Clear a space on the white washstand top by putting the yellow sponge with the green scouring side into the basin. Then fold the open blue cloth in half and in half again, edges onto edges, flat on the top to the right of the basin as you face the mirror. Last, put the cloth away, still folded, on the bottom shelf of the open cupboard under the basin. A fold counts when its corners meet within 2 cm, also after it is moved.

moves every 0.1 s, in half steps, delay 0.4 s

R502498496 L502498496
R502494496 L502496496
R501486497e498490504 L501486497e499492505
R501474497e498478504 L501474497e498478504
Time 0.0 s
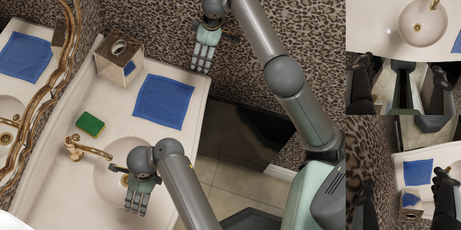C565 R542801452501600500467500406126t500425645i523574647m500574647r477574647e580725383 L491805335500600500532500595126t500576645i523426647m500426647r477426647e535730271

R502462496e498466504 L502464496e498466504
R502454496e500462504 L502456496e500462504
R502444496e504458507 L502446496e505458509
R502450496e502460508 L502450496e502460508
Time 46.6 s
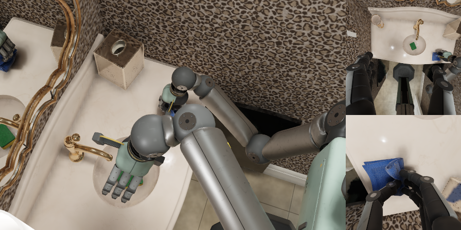C565 R515854425483598506405482527004t500487645i523501646m500509647r477501645e590827370 L483730328476597509532500595126t500576645i523426647m500426647r477426647e548674262

hold
R503500498
hold
hold
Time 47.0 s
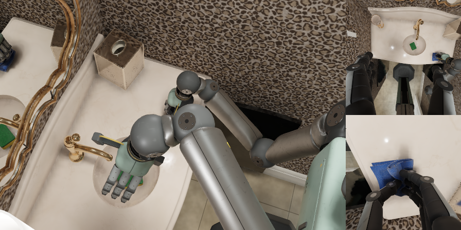C565 R519859424488599504405487527004t500487645i523501646m500509647r477501645e591828370 L483731328476597509532500595126t500576645i523426647m500426647r477426647e548674262

R503492498501500502500
R508486498503500505500
Rt500505498i500501500m500496498r500502500
R503494498t500501499i500508500m500501499r500509501
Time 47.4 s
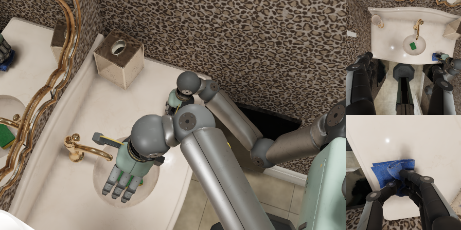C565 R519859423488599504405488527004t500487645i523501646m500509647r477501645e592828370 L483731327476597509532500595126t500576645i523426647m500426647r477426647e548674262

Rt500497500i500513501m500505499r500513501
Ri500513500
Rt500496501i500510501m500504500
Ri500504500m500502500
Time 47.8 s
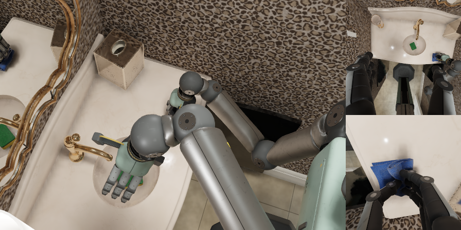C565 R520858423486599505405485527005t500487645i523503646m500510647r477503645e592828368 L483730327476597509532500595126t500576645i523426647m500426647r477426647e548674262

Rt500499500
hold
Re504502507
Re514506512
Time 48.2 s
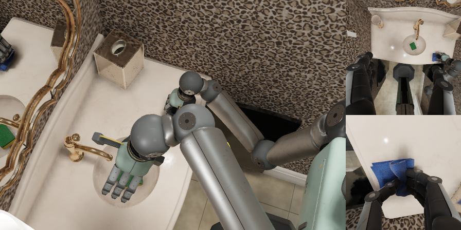C565 R520858423486599505405485527013t500484645i523515646m500515647r477514646e592828368 L483731328476597509532500595126t500576645i523426647m500426647r477426647e548674262

Re520506518
Re520506518
Re517506520
Re517504520
Rt500499500i500501500m500501500r500502500e515502521
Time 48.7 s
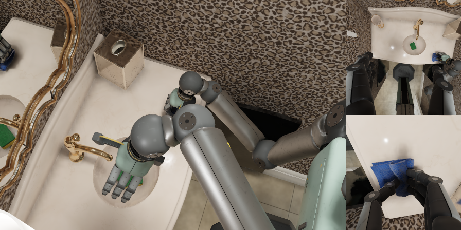C565 R520858423486599505405486527013t500484645i523515646m500515647r477514646e595829370 L483731328476597509532500595126t500576645i523426647m500426647r477426647e548674262

R510498497501500502500t500495500i500504500m500504500r500505500
R520496495t500492500i500508500m500508500r500508500
R527496491500500504500r500507500
R527496491500500504500r500505500
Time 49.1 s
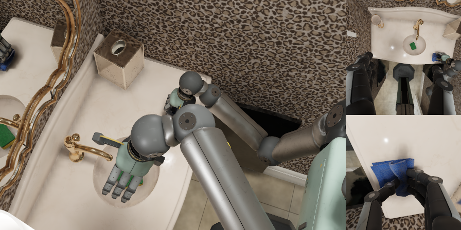C565 R520858423486599505405486527013t500484645i523515646m500515647r477514646e599830374 L483730328476597509532500595126t500576645i523426647m500426647r477426647e548674262

R527496491502500503500
R527496491502500503500
R529498490500500504500
R530496491
